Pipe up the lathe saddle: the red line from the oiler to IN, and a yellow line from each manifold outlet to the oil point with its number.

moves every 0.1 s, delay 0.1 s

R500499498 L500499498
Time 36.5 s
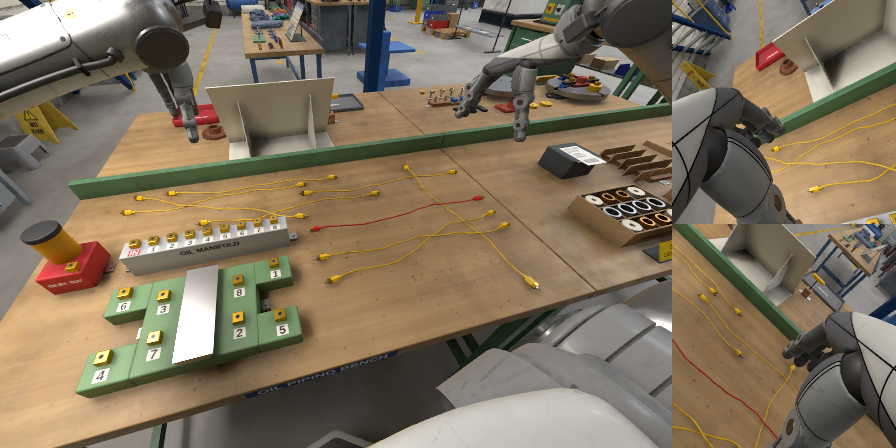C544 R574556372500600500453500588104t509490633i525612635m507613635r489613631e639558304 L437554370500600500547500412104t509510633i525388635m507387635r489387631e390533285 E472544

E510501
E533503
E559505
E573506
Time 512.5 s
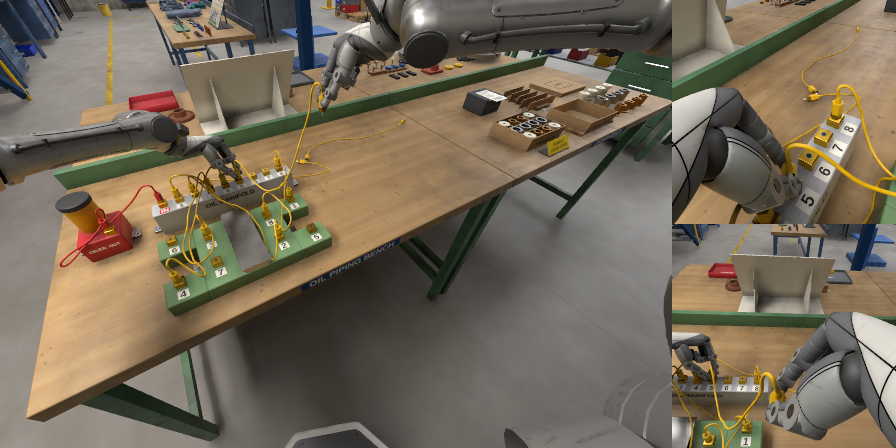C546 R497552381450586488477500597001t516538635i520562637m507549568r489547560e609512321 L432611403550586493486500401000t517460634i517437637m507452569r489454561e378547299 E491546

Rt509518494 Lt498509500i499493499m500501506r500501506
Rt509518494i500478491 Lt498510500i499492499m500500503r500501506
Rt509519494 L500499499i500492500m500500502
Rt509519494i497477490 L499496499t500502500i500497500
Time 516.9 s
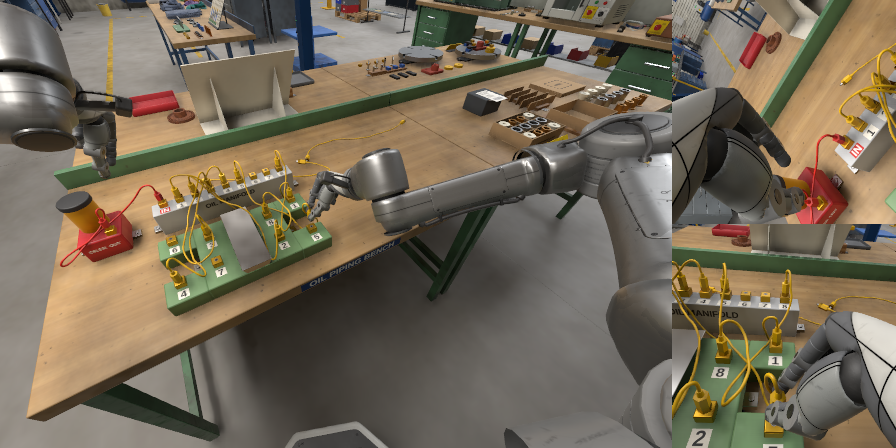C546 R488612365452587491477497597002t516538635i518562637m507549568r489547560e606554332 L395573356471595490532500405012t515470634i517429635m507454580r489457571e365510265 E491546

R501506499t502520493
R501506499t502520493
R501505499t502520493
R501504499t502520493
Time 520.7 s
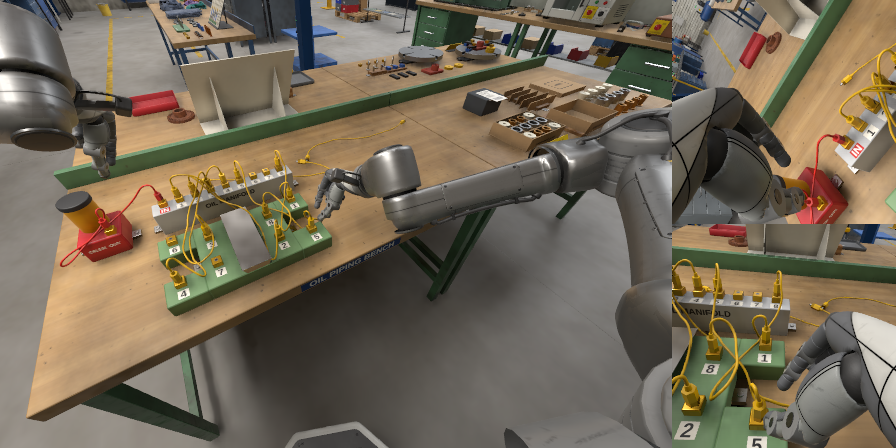C546 R495608365453588492477497597012t515530634i516571635m507547580r489543572e611549329 L395574356471595490532500405012t515470634i517429635m507454580r489457571e365510265 E491546

R535465508499503491500
R537464508499503490500
R538465509500503490500
R540469509500503488500e509464480
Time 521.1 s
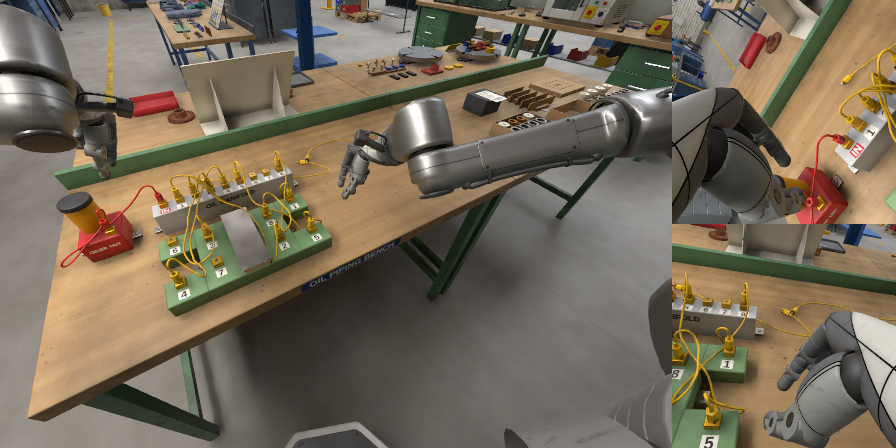C546 R509594369463593493481500598012t515530634i516571635m507547580r489543572e618532322 L395574356471595490532500405012t515470634i517429635m507454580r489457571e365510265 E491546

R542473510500504486500
R544478511501505484500
R546483511502505482500
R547487511502505481500
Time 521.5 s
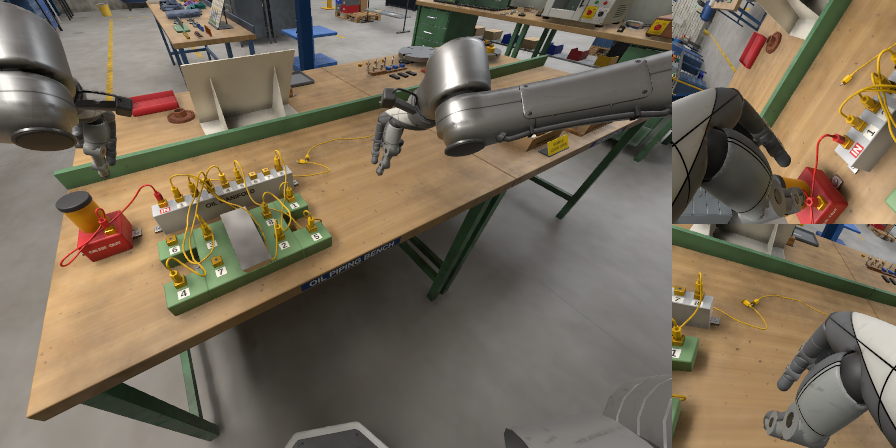C546 R528582374481598495487502599012t515530634i516571635m507547580r489543572e622519313 L395573356471595490532500405012t515470634i517429635m507454580r489457571e365510265 E491546

R547489511502505481500e501488493
R547489512502505481500e500489494
R546489512502505481500e499491496
R542490510502505482500
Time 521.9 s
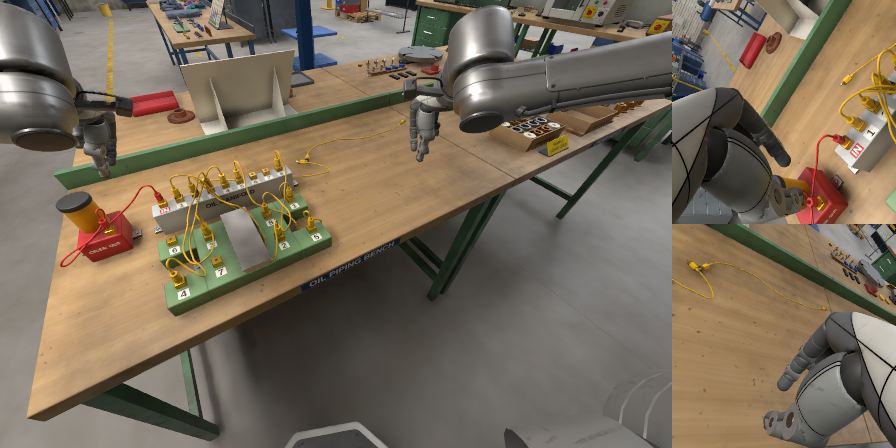C546 R549578379507600498495502600012t515530634i516571635m507547580r489543572e624514308 L395573356471595490532500405012t515470634i517429635m507454580r489457571e365510265 E491546

R536491509502504485500
R526495506501503489500
R517497504501502493500
hold
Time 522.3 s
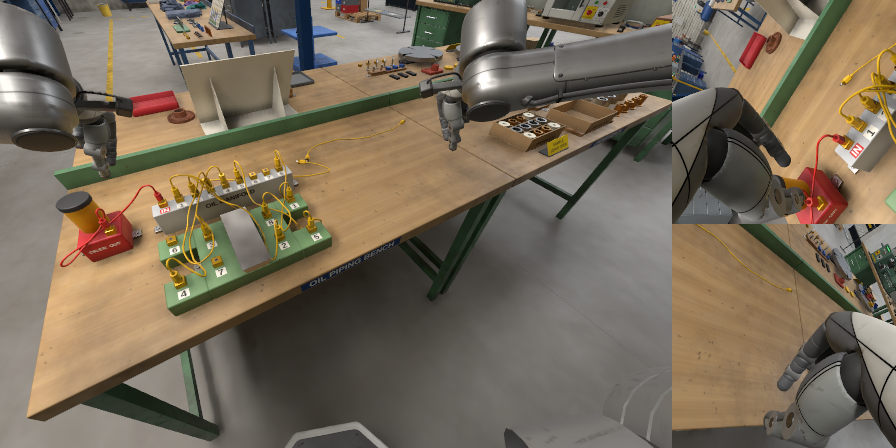C546 R565574383528596499501501600012t515530634i516571635m507547580r489543572e625512307 L395573356471595490532500405012t515470634i517429635m507454580r489457571e365510265 E491546

R502498499500500498500
hold
R500499499
hold
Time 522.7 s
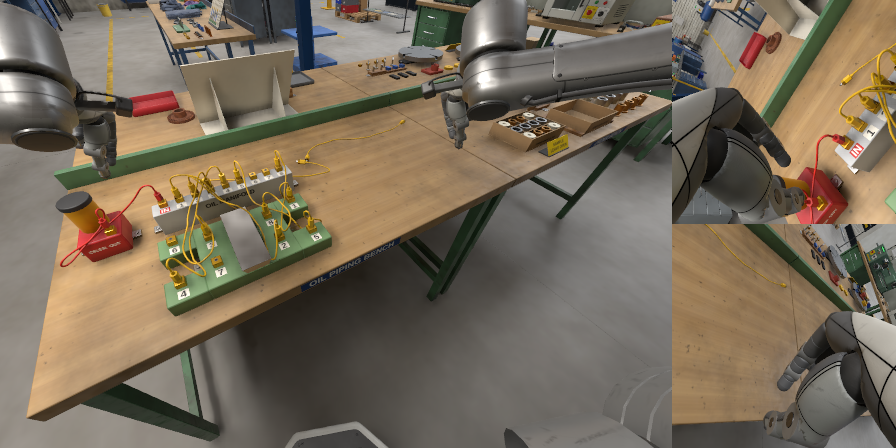C546 R568574384531595499501500600012t515530634i516571635m507547580r489543572e625512307 L395573356471595490532500405012t515470634i517429635m507454580r489457571e365510265 E491546

hold
R500500499
hold
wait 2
B501498501
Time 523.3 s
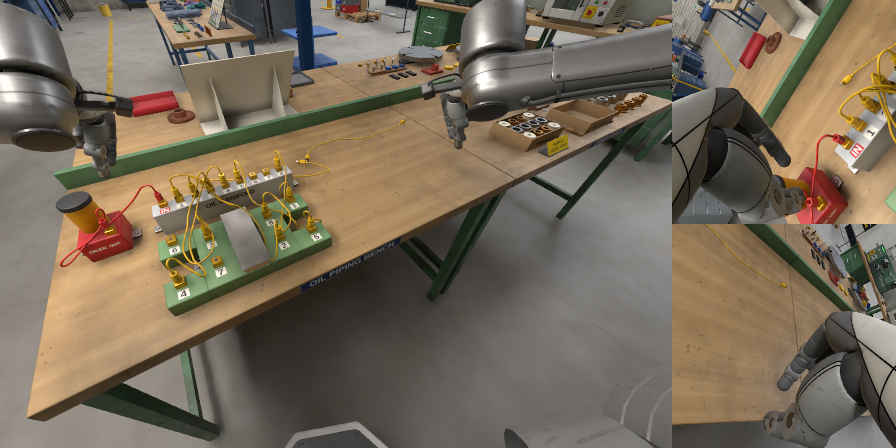C546 R568574384531595499501500600012t515530634i516571635m507547580r489543572e625512307 L395573356471595490532500405012t515470634i517429635m507454580r489457571e365510265 E491546

B504493502
B507486504
R502501501 B511479507
B515473509
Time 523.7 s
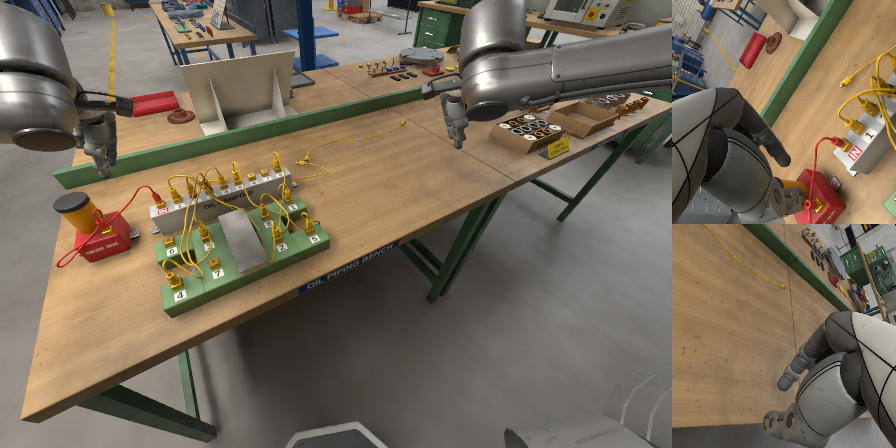C545 R568574384531595500501500600012t515530634i516571635m507547580r489543572e625512306 L395574357471595490532500405012t515470634i517429635m507454580r489457571e365510266 E491546

B518467511
B521461512
B524455514
B527451516
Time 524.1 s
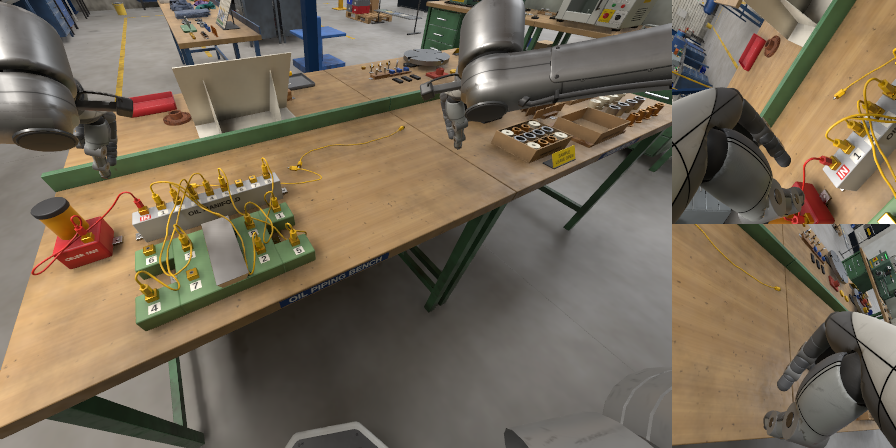C546 R568574384531595499502500600012t515530634i516571635m507547580r489543572e623512305 L395574357471595490532500405012t515470634i517429635m507454580r489457571e363510265 E491546

B529447517
B531444518
B533441519
B534439520
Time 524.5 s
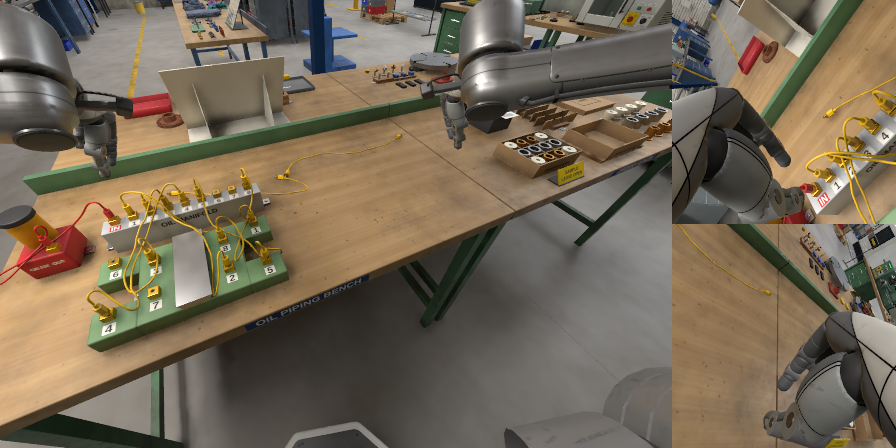C546 R567574384531595499501500600012t515530634i516571635m507547580r489543572e622512304 L395574357471595490532500405012t515470634i517429635m507454580r489457571e362510264 E491546

B535438520
B535437520
B534438520
B533439520
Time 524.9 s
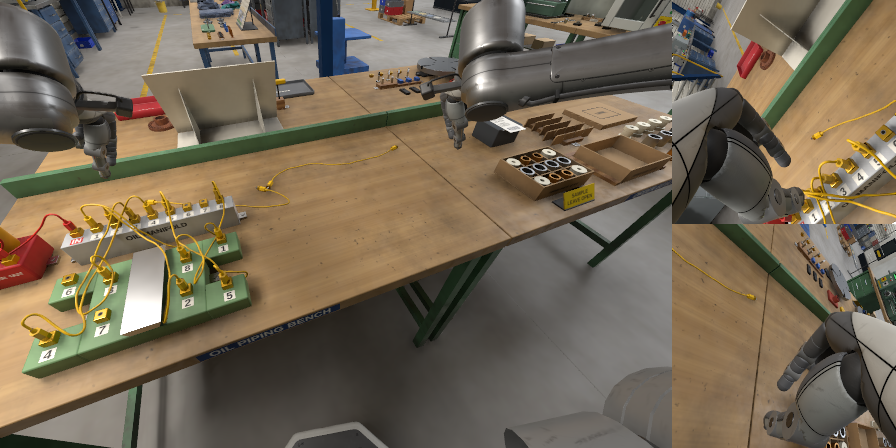C546 R567574384531595499501500600012t515530634i516571635m507547580r489543572e622512304 L395574356471595490532500405012t515470634i517429635m507454580r489457571e362510264 E491546

B532441519
B531444518
B530448517
B527452516
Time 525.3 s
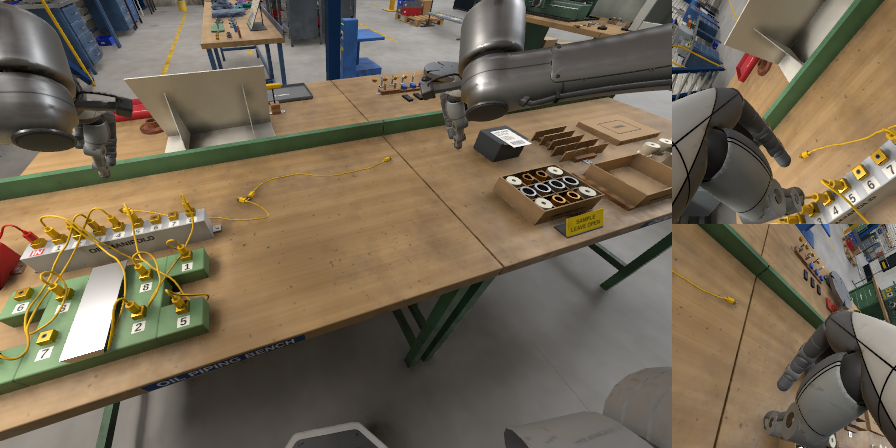C546 R567574384531595499501500600012t515530634i516571635m507547580r489543572e622512304 L395573356471595490532500405012t515470634i517429635m507454580r489457571e362510264 E491546

B524456514
B521461512
B518467511
B514473509
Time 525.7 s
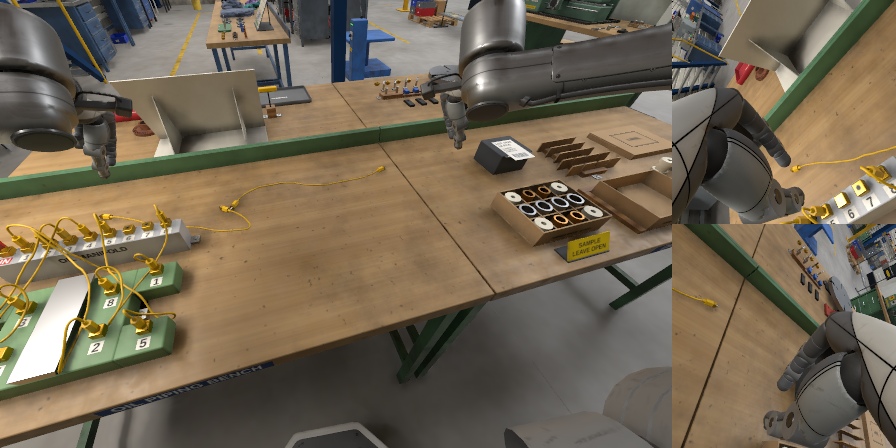C546 R567574384531595499501500600012t515530634i516571635m507547580r489543572e623512305 L395573356471595490532500405012t515470634i517429635m507454580r489457571e363510264 E491546

B511480506
B507487504
B503494502
hold
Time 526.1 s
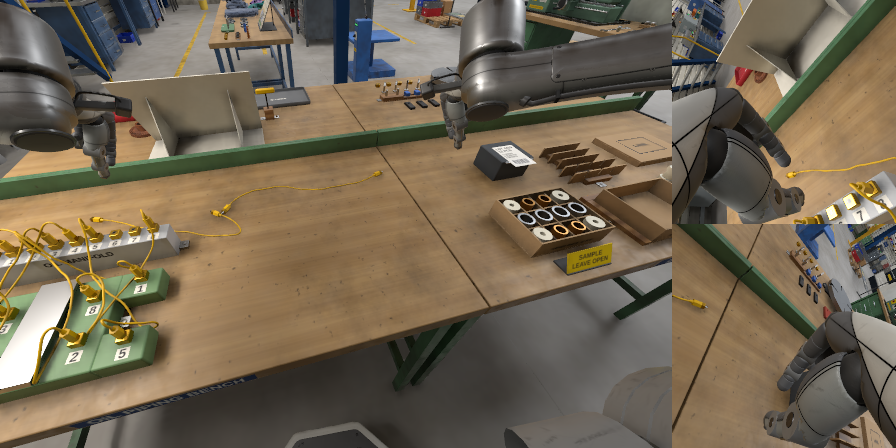C546 R567574384531595499501500600012t515530634i516571635m507547580r489543572e624512306 L395573356471595490532500405012t515470634i517429635m507454580r489457571e364510264 E491546

hold
hold
hold
hold
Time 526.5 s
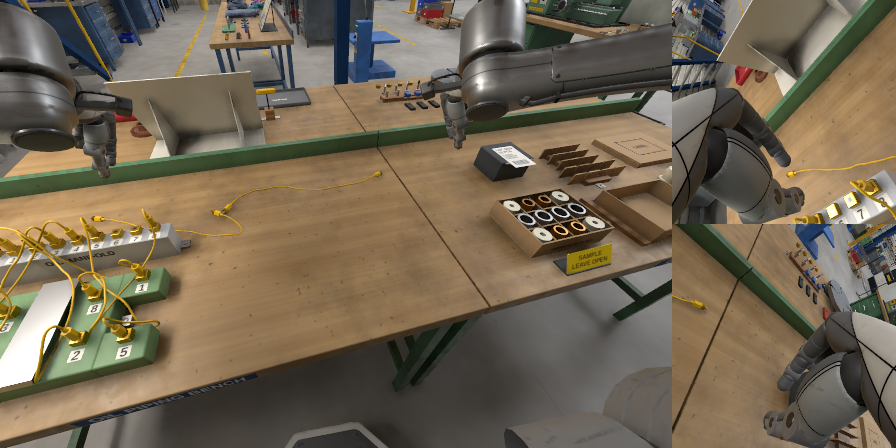C546 R567574384531595499501500600012t515530634i516571635m507547580r489543572e625512307 L395573356471595490532500405012t515470634i517429635m507454580r489457571e365510265 E491546

hold
hold
L500499498
hold
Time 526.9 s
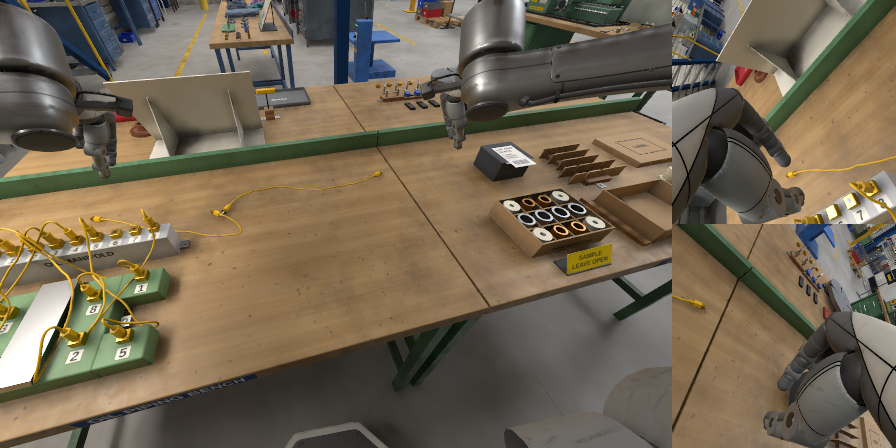C546 R567574384531595499501500600012t515530634i516571635m507547580r489543572e625512307 L395573356471595490532500405012t515470634i517429635m507454580r489457571e365510265 E491546

Rt500499500i500501500 Lt500502500i500498500
R498501501500499499500t500498500i500502500 L501500501500500501500i500497500
R496502504501498498500i500502500 L503500503499500502500
R491505509502496496500 L506501506499501504500
R486509515502494493500t500499500 L510502510498501507500
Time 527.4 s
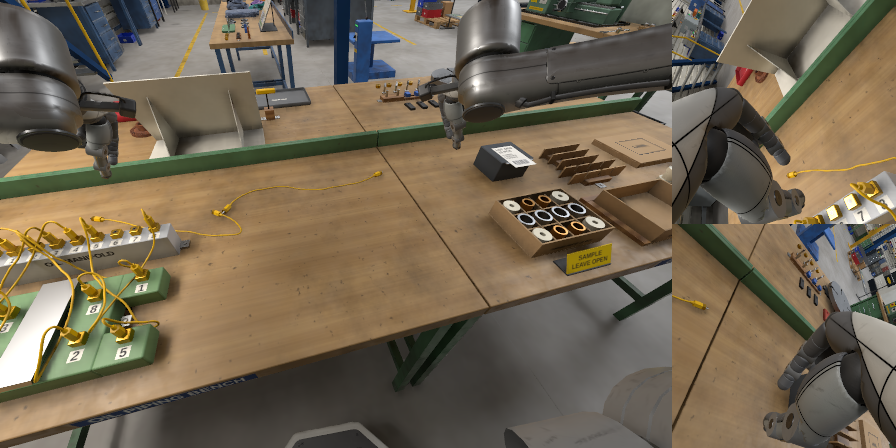C546 R567574385532595500500500600015t515529634i516572635m507547580r489543572e624512308 L395574357470595489532500405015t515472634i517427635m507453580r489457571e365510267 E491546

R482514521503492490500 L513504515498501510500
R478517526504489488500 L516504519497502512500
R475518528505488488500 L517505521497502513500
R474518528505487487500e467510528 L518505521497502513500
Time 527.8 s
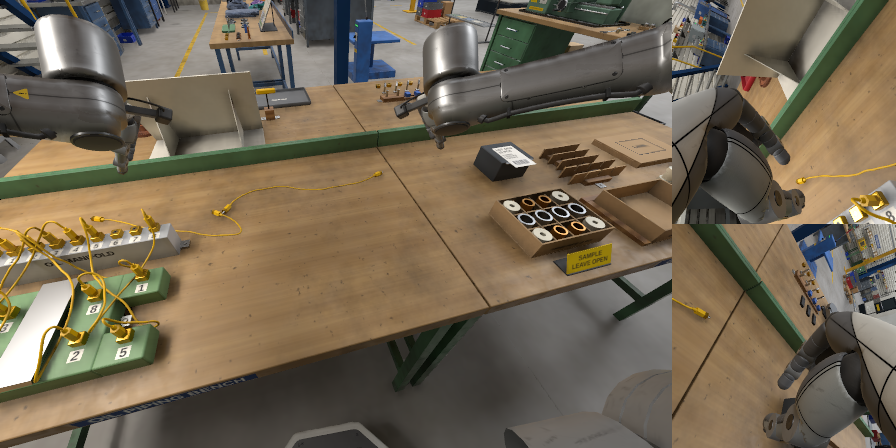C546 R559580394545589508488497599016t515528634i516573635m507547580r489543572e615515318 L400575364457589487530500405016t515472634i517427635m507453580r489457571e373509279 E491546

R474518528505487487500e466511526 L518505520496502514500
R474517529505487487500e466515525 L518504520497502514500
R475518528505488487500e467517523 L518505520497503513500
R476517527505488488500e469517520 L516505519497503512500
